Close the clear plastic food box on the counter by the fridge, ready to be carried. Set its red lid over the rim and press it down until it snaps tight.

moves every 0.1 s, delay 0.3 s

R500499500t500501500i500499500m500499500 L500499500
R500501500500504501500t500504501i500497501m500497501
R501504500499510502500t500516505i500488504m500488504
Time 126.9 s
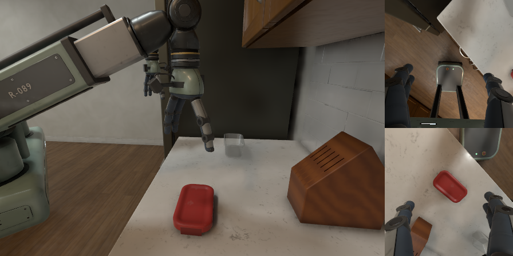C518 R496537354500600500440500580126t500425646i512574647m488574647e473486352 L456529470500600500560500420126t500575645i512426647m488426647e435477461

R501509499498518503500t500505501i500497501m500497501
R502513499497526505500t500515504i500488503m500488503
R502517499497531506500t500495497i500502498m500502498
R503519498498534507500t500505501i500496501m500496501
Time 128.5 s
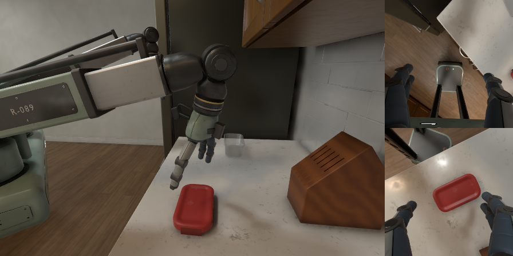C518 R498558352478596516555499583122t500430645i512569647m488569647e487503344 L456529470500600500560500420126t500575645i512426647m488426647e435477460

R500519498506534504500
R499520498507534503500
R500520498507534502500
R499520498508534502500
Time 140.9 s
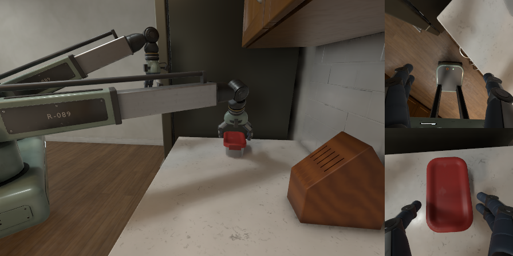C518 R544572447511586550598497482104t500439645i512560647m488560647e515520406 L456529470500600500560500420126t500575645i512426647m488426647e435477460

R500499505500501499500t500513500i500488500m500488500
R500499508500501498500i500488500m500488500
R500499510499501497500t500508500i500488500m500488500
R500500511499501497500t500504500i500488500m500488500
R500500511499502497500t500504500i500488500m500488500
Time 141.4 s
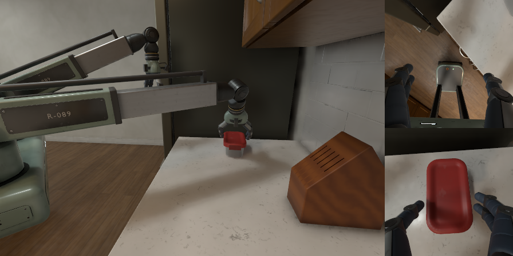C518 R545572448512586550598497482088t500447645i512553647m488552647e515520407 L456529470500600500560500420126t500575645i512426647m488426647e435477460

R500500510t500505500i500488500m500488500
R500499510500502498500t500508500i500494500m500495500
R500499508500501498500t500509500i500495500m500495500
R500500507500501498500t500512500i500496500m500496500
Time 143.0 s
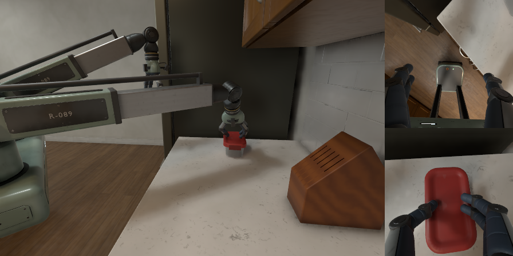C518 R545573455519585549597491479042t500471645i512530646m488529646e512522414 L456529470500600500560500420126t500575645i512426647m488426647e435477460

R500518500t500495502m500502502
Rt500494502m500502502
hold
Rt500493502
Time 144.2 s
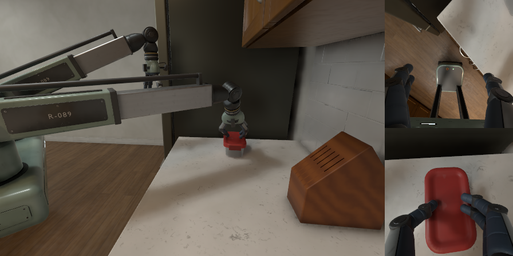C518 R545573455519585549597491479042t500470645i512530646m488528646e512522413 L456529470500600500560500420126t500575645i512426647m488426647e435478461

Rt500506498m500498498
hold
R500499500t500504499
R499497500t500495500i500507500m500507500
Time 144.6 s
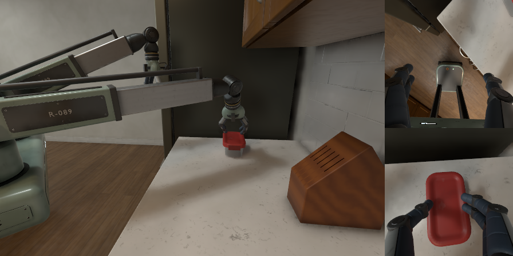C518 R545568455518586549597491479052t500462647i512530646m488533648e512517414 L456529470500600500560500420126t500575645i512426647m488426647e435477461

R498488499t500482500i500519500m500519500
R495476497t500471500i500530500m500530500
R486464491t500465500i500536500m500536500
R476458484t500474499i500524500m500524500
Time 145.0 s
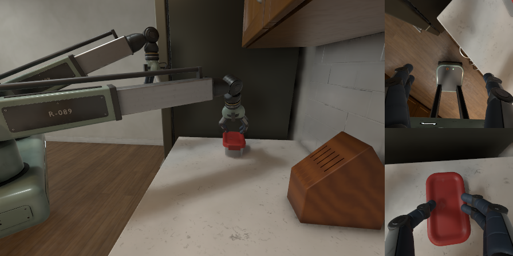C518 R545568455518585549597491479048t500467645i512531646m488532647e512517414 L456529470500600500560500420126t500575645i512426647m488426647e435477461

R466462478t500484499i500514499m500515499
R462471475t500495499i500505499m500505499
R464482476
R470490480
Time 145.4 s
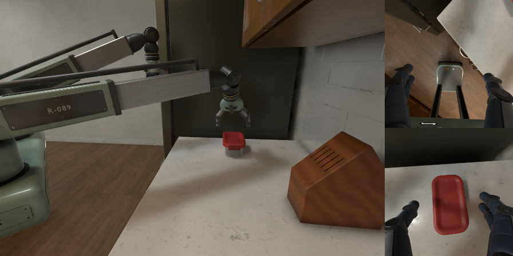C518 R542558452518585549597491479121t500430646i512569647m488569648e508508411 L456529470500600500560500420126t500575645i512426647m488426647e435477461

R481494488i500501500
R490497494
hold
hold
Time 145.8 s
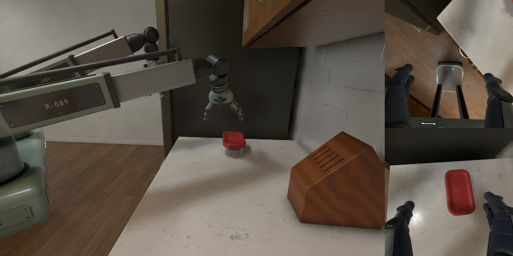C518 R530550445519585549597491479126t500425645i512573646m488574647e496502404 L456529470500600500560500420126t500575645i512426647m488426647e435477461

hold
hold
hold
hold
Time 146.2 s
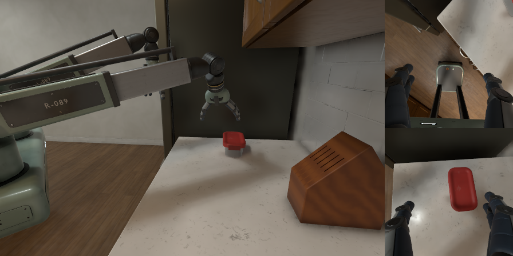C518 R527550443518585549597491479126t500425645i512574646m488574647e494502402 L456529470500600500560500420126t500575645i512426647m488426647e435477461

hold
hold
hold
hold
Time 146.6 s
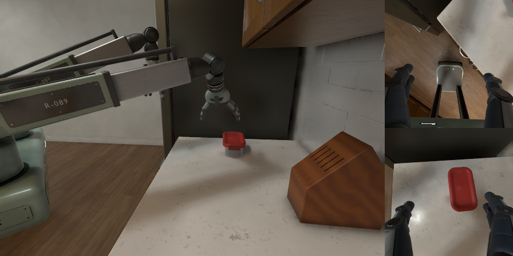C518 R527550443518585549597491479126t500425645i512574646m488574647e494502403 L456529470500600500560500420126t500575645i512426647m488426647e435477461

hold
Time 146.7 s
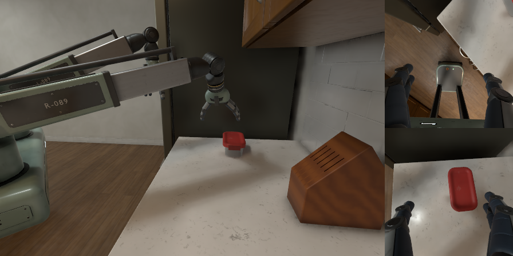C518 R527550443518585549597491479126t500425645i512574646m488574647e494502403 L456529470500600500560500420126t500575645i512426647m488426647e435477461

hold
hold
hold
hold
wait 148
done
